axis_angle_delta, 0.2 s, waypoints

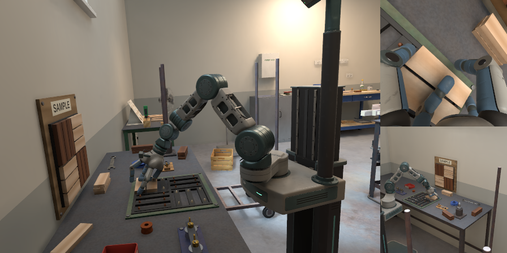R 582 -211 28, 54 -7 -84, -15 -99 -1, 143, tips 0 -82 158, 41 0 158, 0 80 156, 13 0 136. Base. Camera 659 839 467, -29 -94 -19, -95 30 -6

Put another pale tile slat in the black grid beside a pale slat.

position: 0.0 0.0 0.0; gripper: 15.5; thumb: 0.0 -1.1 0.0; index: 0.0 0.0 0.0; middle: 0.0 0.2 0.2; ring: 0.0 0.0 0.0
base: 0.0 0.0 0.0
